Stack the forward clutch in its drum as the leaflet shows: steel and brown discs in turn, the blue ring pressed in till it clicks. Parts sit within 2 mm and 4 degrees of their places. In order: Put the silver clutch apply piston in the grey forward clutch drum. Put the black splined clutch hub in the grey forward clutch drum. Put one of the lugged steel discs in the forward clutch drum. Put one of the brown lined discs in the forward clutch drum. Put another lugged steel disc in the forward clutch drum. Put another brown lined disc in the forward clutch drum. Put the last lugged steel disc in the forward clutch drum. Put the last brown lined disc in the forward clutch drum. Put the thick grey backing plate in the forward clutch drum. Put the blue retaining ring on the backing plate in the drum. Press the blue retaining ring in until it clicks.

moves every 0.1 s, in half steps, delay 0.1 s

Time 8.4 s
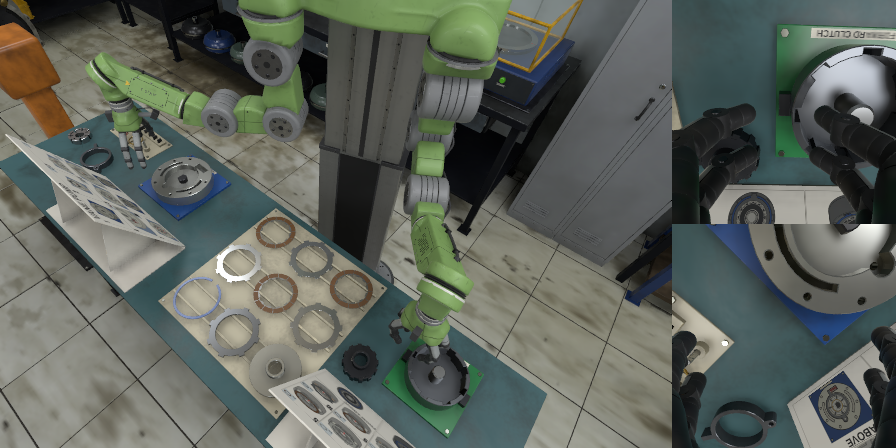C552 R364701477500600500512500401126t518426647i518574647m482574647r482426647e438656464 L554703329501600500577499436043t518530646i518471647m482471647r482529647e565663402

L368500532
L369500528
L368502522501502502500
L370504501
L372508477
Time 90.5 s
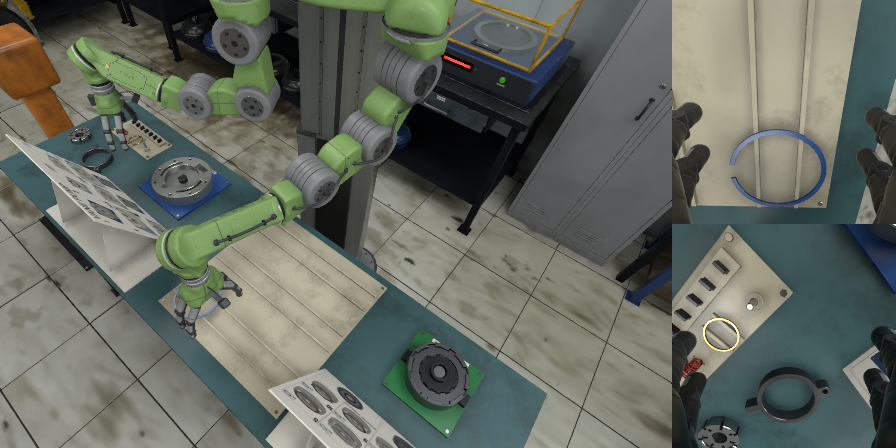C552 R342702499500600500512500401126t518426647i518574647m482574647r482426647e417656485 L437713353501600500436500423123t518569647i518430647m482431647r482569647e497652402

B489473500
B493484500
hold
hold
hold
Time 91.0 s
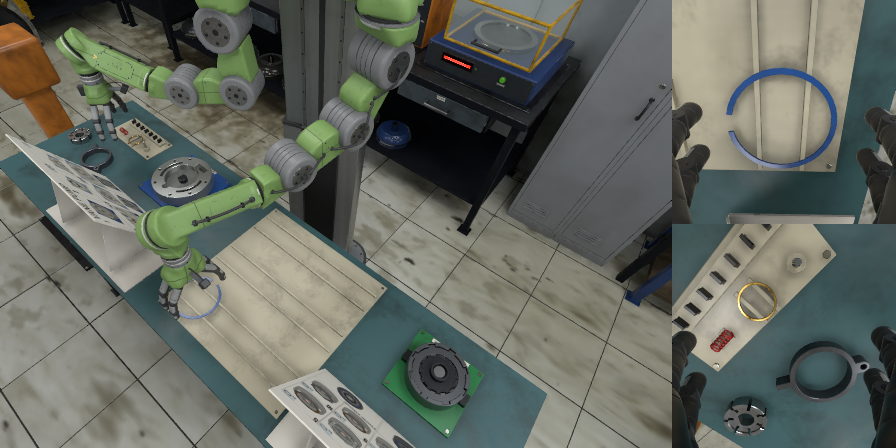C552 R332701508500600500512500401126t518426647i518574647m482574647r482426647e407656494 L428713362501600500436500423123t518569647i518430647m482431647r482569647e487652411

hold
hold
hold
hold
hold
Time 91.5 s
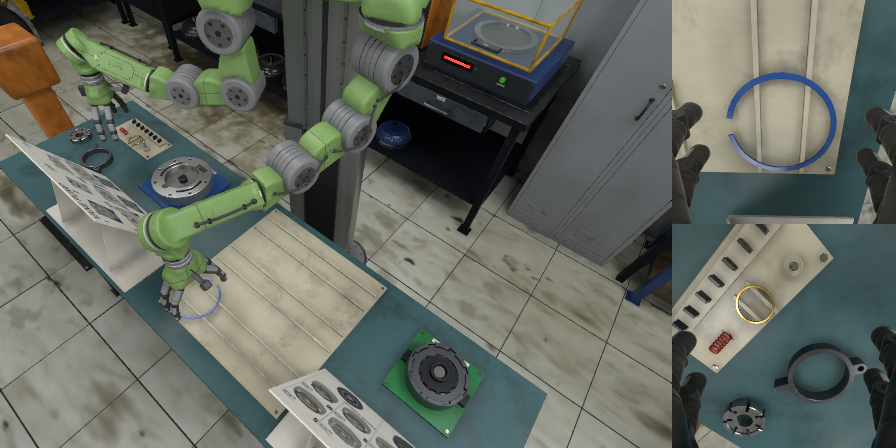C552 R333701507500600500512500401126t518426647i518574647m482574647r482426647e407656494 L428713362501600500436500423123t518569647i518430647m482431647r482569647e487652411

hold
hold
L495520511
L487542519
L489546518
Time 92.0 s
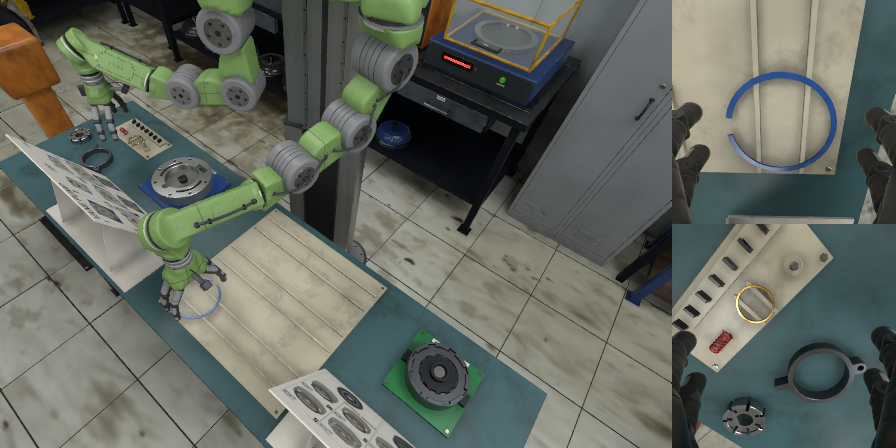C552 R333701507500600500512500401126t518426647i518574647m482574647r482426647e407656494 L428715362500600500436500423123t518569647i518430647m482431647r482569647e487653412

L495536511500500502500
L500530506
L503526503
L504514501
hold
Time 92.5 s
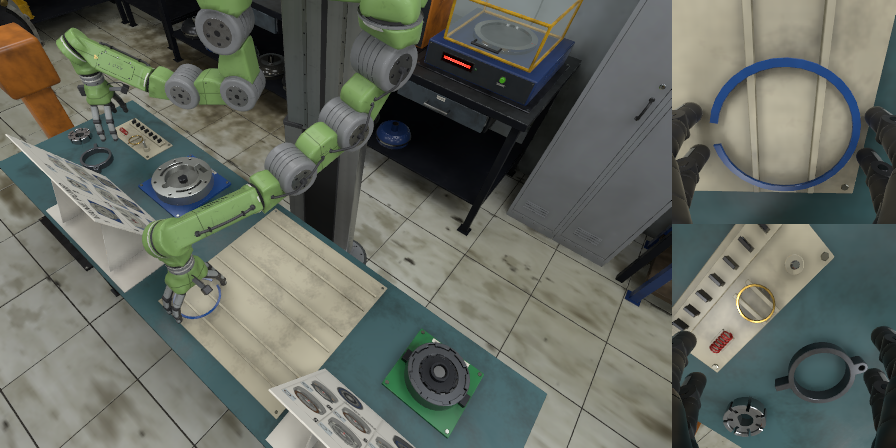C552 R333701507500600500512500401126t518426647i518574647m482574647r482426647e407656494 L425725365500600500436500423123t518569647i518430647m482431647r482569647e486656413

Lt500501499
Lt500498499i500503500m500503500r500498500
L502502500t500495500i500505500m500505500r500495500
Lt500495500m500505500
Lt500496500i500506500m500506500r500495500
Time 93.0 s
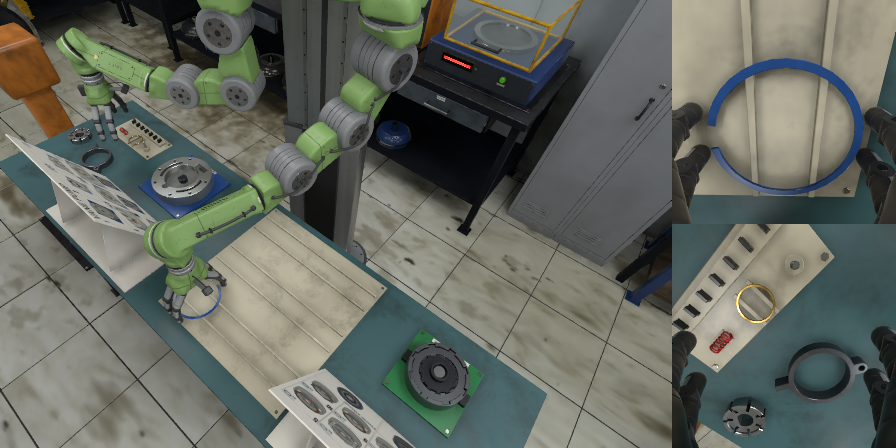C552 R333701507500600500512500401126t518426647i518574647m482574647r482426647e407656494 L425725365500600500436500423120t518567646i518431646m482432646r482568647e486656413

Li500506500m500506500r500499500
Lt500497500i500506500r500501500
Lt500500501i500504501m500505501r500495501
Lt500496502i500508502m500510502r500488502
Lt500491502i500514503m500515503r500482503
Lt500490502i500515503m500516503
hold
Lm500517502
hold
Lm500516502
hold
L506498501
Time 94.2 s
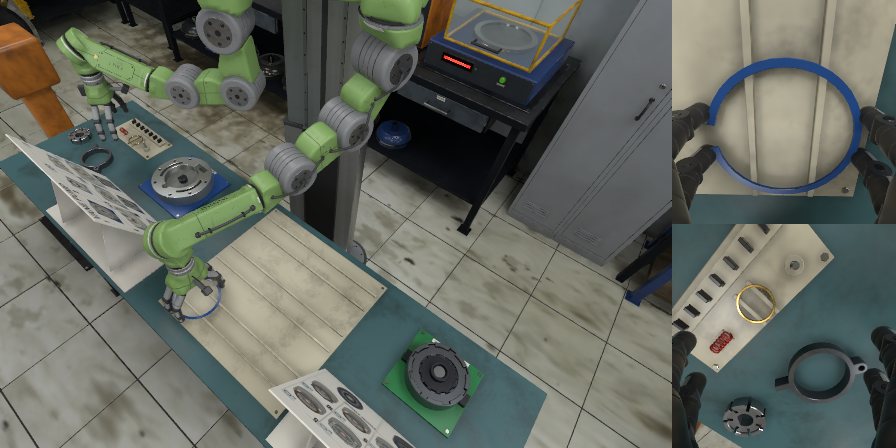C552 R333701507500600500512500401126t518426647i518574647m482574647r482426647e407656494 L425725365500600500436500423110t519563647i518437647m482437646r482564647e486655412

L508478500
L517454496
L551438486
L585436474
L605442469
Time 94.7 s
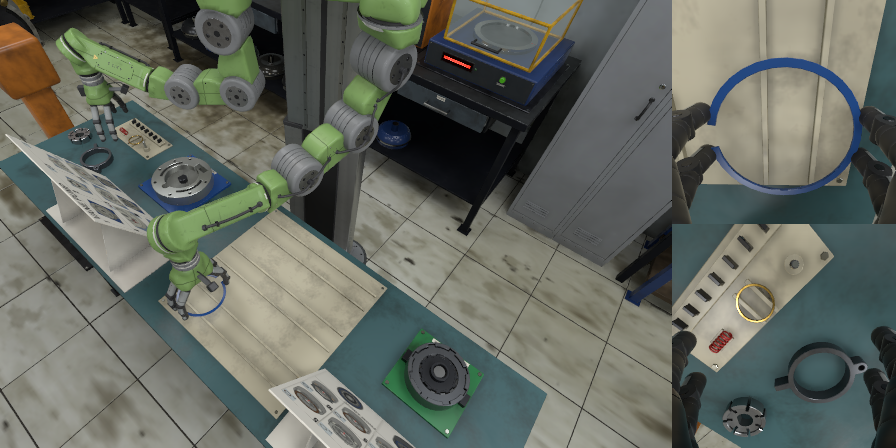C552 R333701507500600500512500401126t518426647i518574647m482574647r482426647e407656494 L433716362499600500436499423109t519563647i518438647m482438646r482564647e490656413

L614454465
L619470463
L622482461
L622492461
L623498462
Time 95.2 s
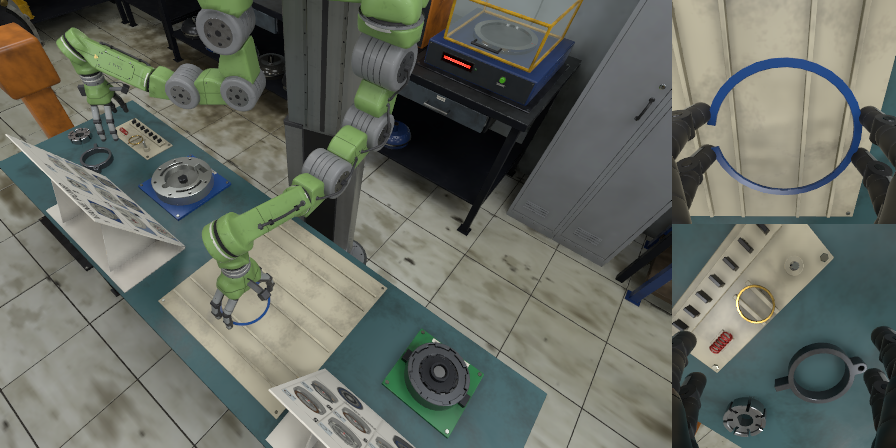C552 R333701507500600500512500401126t518426647i518574647m482574647r482426647e407656494 L463707352499600500436499423109t519563647i518438647m482438646r482564647e507659414

L623500462
L625498462
L623498462
L623500462
L623500462
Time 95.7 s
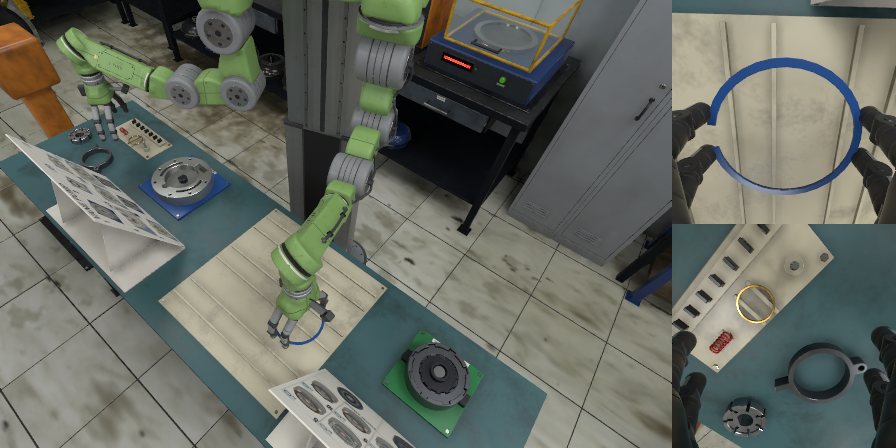C552 R333701507500600500512500401126t518426647i518574647m482574647r482426647e407656494 L496706341499600500436499423109t519563647i518438647m482438646r482564647e521660413

L622500461
L622498461
L623498464
L623498464
L623500464
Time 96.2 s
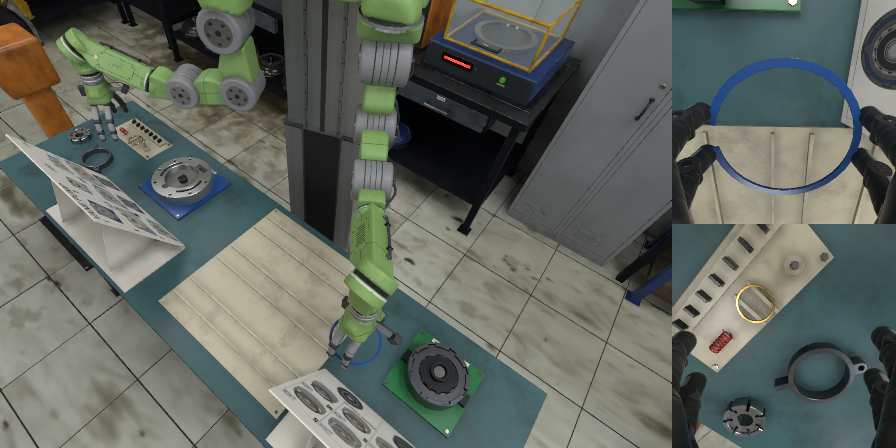C552 R333701507500600500512500401126t518426647i518574647m482574647r482426647e407656494 L529707330499600501436500423109t519563647i518438647m482438646r482564647e533657407

L622498461
L622498461
L619498463
L614498465
L592498472
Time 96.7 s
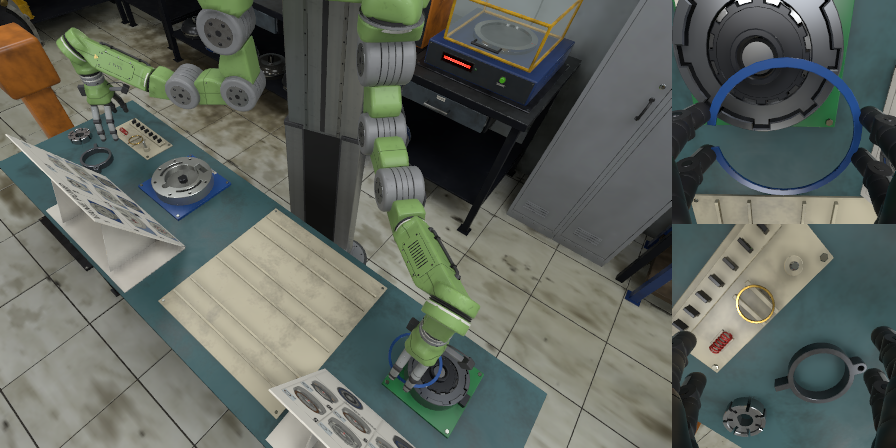C552 R333701507500600500512500401126t518426647i518574647m482574647r482426647e407656494 L561707319499600501436500423109t519563647i518438647m482438646r482564647e546651396

L567498480
L535498491
hold
hold
hold
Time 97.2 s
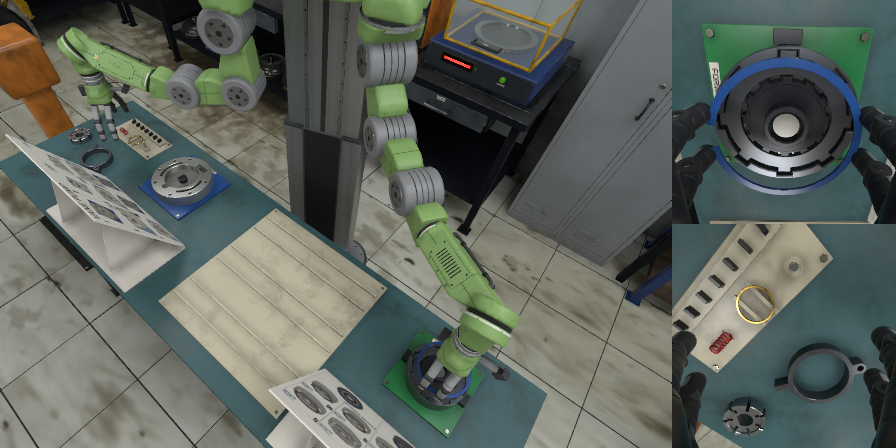C552 R333701507500600500512500401126t518426647i518574647m482574647r482426647e407656494 L573707316499600500436500423109t519563647i518438647m482438646r482564647e554646390

hold
Lt499492501m501516502r501483502
hold
L500500502
hold
hold
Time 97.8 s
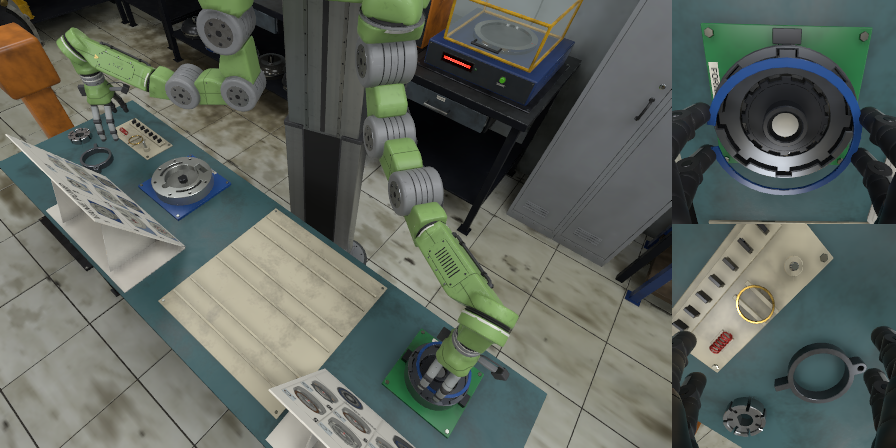C552 R333701507500600500512500401126t518426647i518574647m482574647r482426647e407656494 L573707315500600500436500423110t518563647i518438647m482438646r482564647e554647390

hold
L499510504
L499522506
L499526504
L500520502t500494501i500510502m500512502r500487502
L500510502t500498501i500503501m500504501r500496501
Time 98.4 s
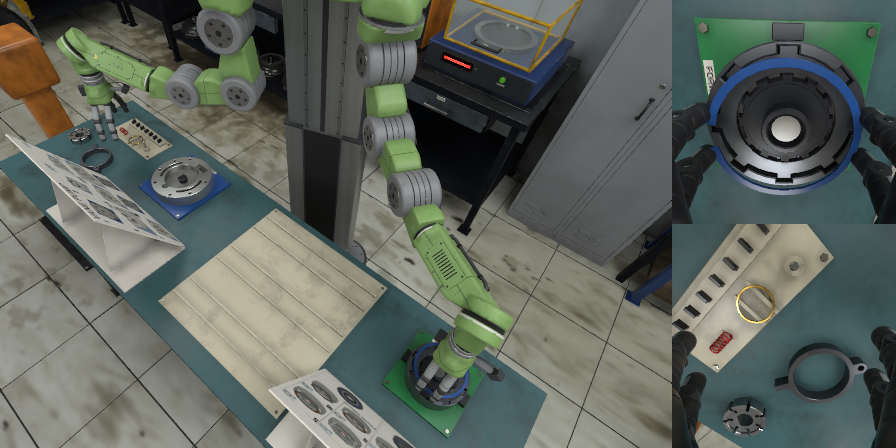C552 R333701507500600500512500401126t518426647i518574647m482574647r482426647e407656494 L573711316500600500436500423110t518563647i518438647m482438646r482564647e553649391

Lt500501500i500499500m500499500r500501500
Lt500501500i500499500m500499500r500501500
Lt500502500i500498500m500498500r500502500
L502498500t500502500i500498500m500498500r500502500
Lt500503500i500497500m500497500r500503500
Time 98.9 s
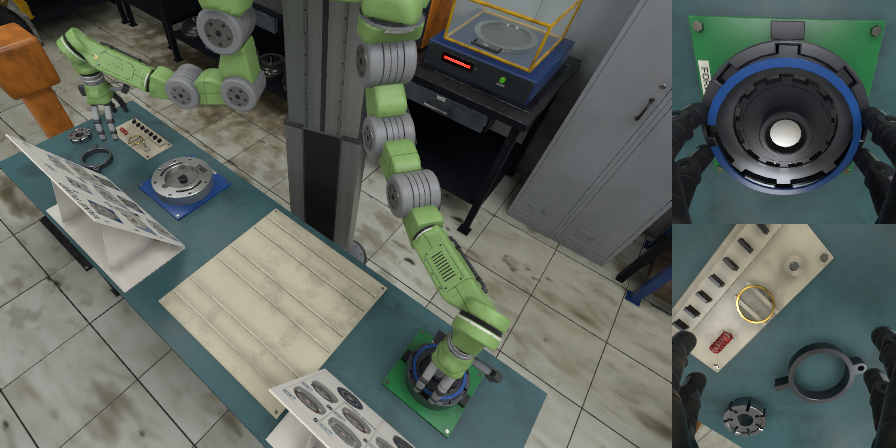C552 R333701507500600500512500401126t518426647i518574647m482574647r482426647e407656494 L573712316500600500436500423115t518566647i518435647m482435646r482566647e553649391

Lr500501500
hold
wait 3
L500494502500498500500t500497499i500502500m500504500r500497500
L497490503500494500500t500491499i500508500m500509500r500491500
L499492504500478500500t500488500i500512500m500513500r500488500
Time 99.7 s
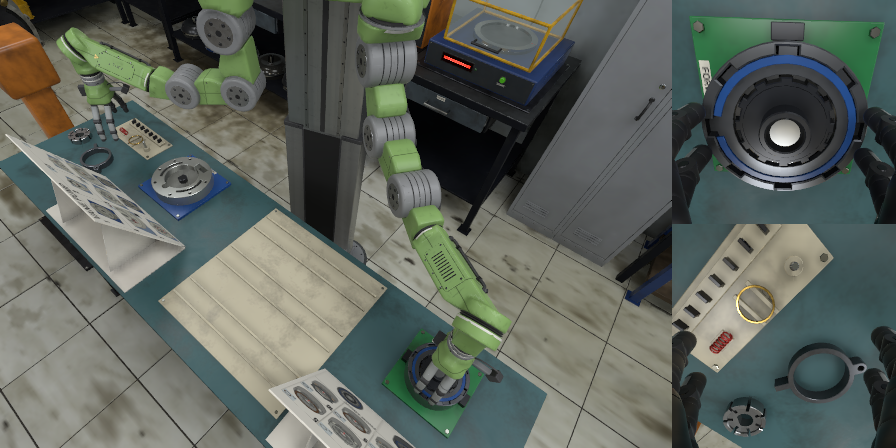C552 R333701507500600500512500401126t518426647i518574647m482574647r482426647e407656494 L572712316500600500437500423117t518567647i518434647m482434646r482566647e553649391

L500496502500460500500t500490500i500511500m500511500r500488500
L501498502500450500500t500493500i500504500m500506500r500495500
L501500502500446500500t500495500i500504500m500504500r500496500
L502498500500446500500t500498501i500515500m500516500r500485500
L500498500500446500500t500504500i500501500m500501500r500498500
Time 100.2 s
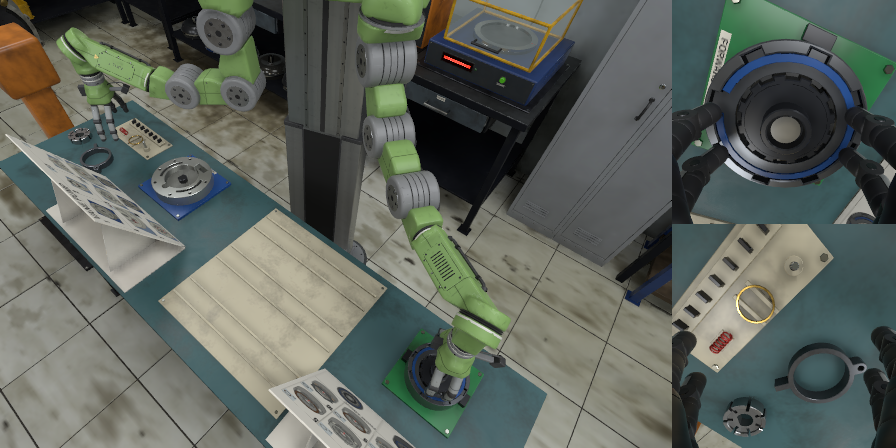C552 R333701507500600500512500401126t518426647i518574647m482574647r482426647e407656494 L572711316500600500473500404091t518553647i518446647m482447646r482553647e553650391

L500498502500448500500t500499500i500499500
L501500504500448500500m500493500
L501498502500446500500
L501498502500446500500t500499500
L500498502500452500500
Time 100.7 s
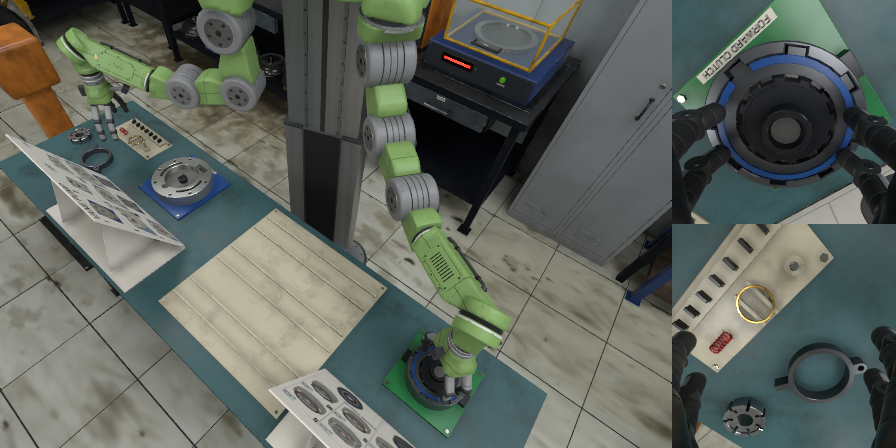C552 R333701507500600500512500401126t518426647i518574647m482574647r482426647e407656494 L572711316500600500523500403088t518552647i518448647m482448646r482551647e553652391

L500502502500458500500
L502506500500474500500
L502512500
L501516502
L501516502
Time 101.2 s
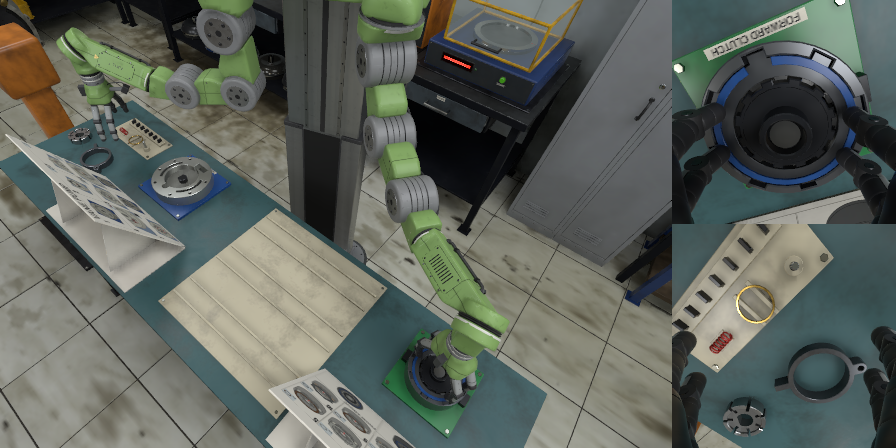C552 R333701507500600500512500401126t518426647i518574647m482574647r482426647e407656494 L572713316500600500547500412088t518552647i518448647m482448646r482551647e553653390

L501522504r500501500
L501530504
L501536504i500501500r500502500
L501542504r500502501
L501542504i500502501
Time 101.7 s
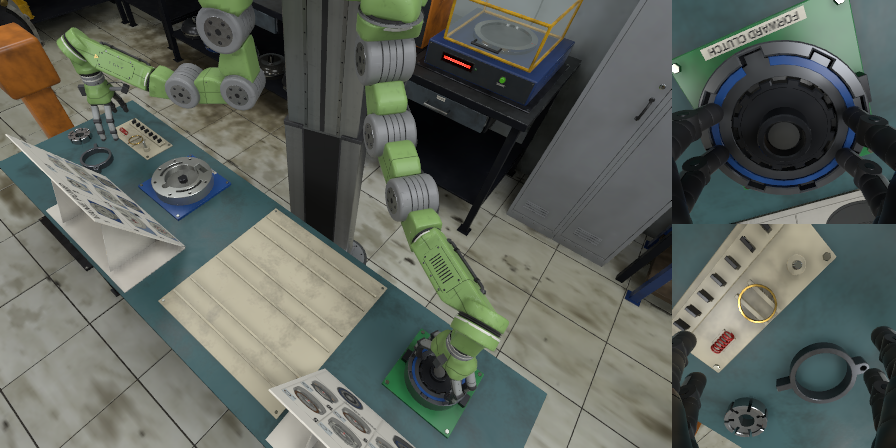C552 R333701508500600499512499401126t518426647i518574647m482574647r482426647e407656494 L572713316500600500547500412089t518552647i518446646m482447646r482551646e554653390

Lm500501501r500503501
hold
Lt500501500i500503502m500502502r500504501
L499540506i500504502
L499526506t500502499
L499508506t500503500i500502502m500500502r500507501
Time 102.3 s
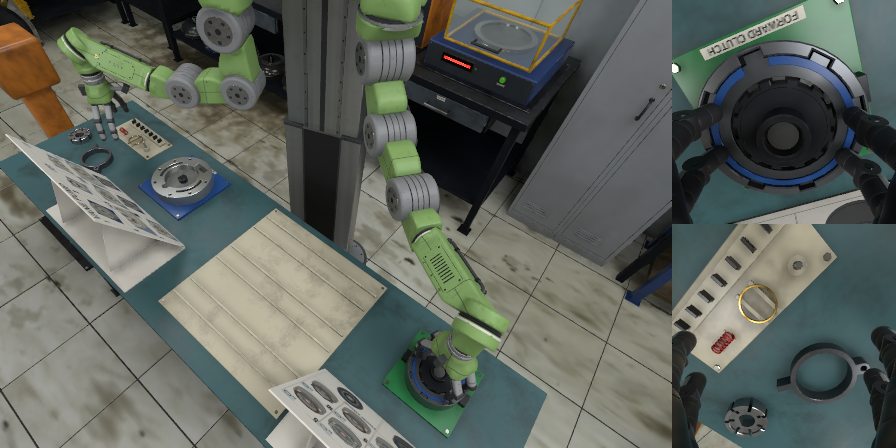C552 R333701508500600499512499401126t518426647i518574647m482574647r482426647e407656494 L572713316500600500547500412089t518552647i518447646m482448646r482551646e554653389

L501488502t500508500i500494501m500492501r500513500
L503468503t500513500i500485501m500483500r500520499
L517446513t500512500i500485499m500484499r500518498
L533436523t500508500m500491499r500507500
L537444524r500499500
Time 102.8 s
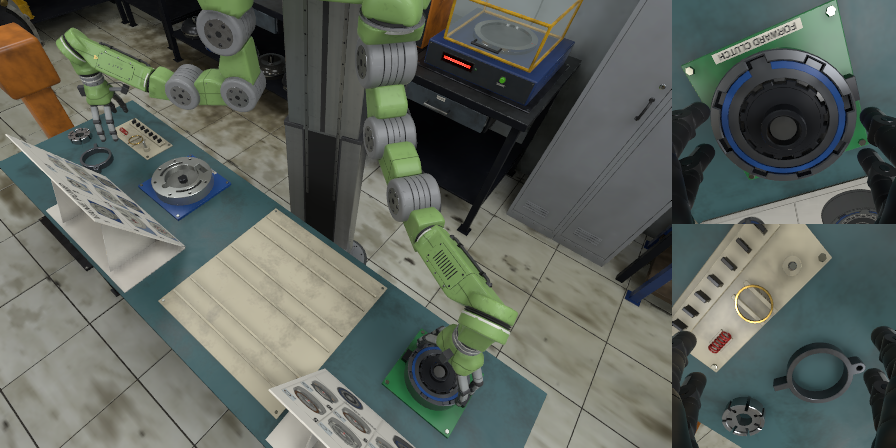C552 R333701507500600500512500401126t518426647i518574647m482574647r482426647e407656494 L575705317500600500546500411116t518566647i518434648m482433647r482572646e554652391

L532460521r500496501
Re500502500 L520480511e507482504
hold
hold
hold
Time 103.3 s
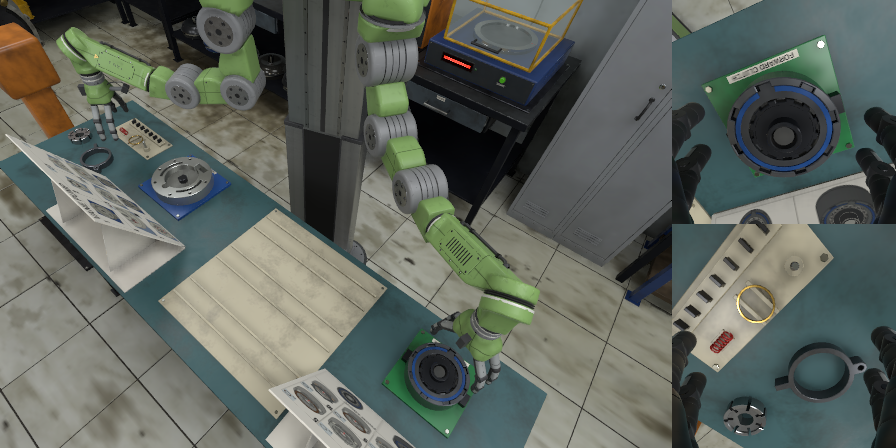C552 R333701507500600500512500401126t518426647i518574647m482574647r482426647e407656494 L580698320500600500546500411120t518568647i518432647m482432647r482569647e557648392

hold
hold
hold
hold
hold
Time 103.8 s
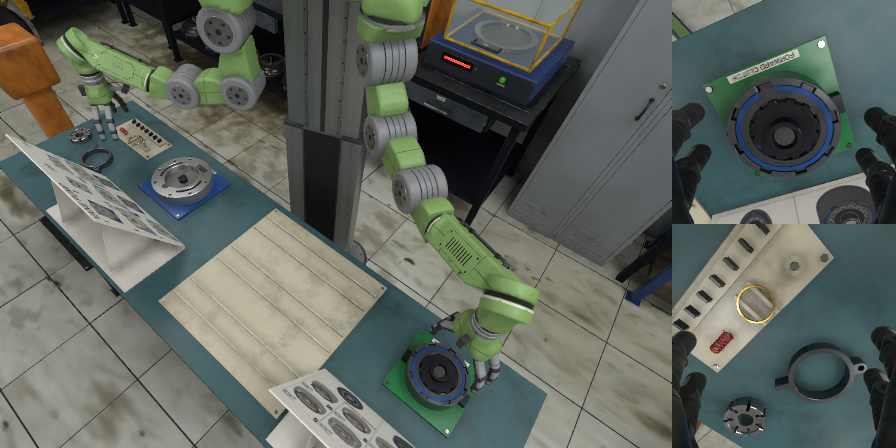C552 R333701507500600500512500401126t518426647i518574647m482574647r482426647e407656494 L580698320500600500546500411120t518568647i518432647m482432647r482569647e557648392

hold
hold
hold
hold
hold
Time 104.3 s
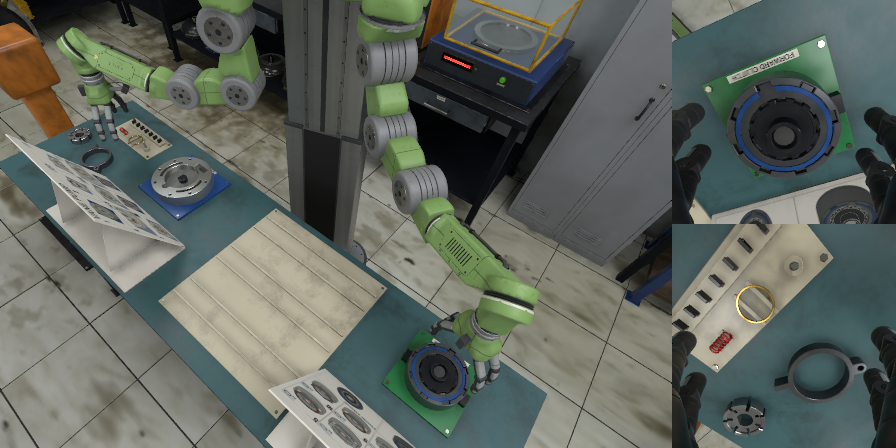C552 R333701507500600500512500401126t518426647i518574647m482574647r482426647e407656494 L580698320500600500546500411120t518568647i518432647m482432647r482569647e557648392

hold
hold
hold
hold
hold
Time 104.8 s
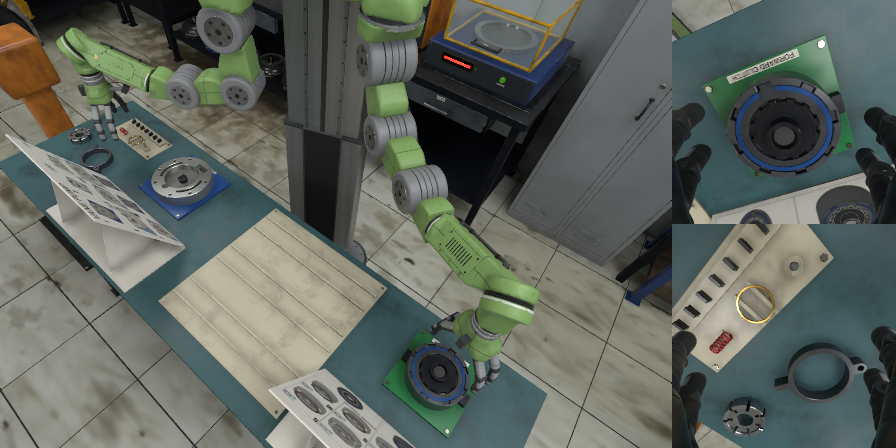C552 R333701507500600500512500401126t518426647i518574647m482574647r482426647e407656494 L580698320500600500546500411120t518568647i518432647m482432647r482569647e557648392

done
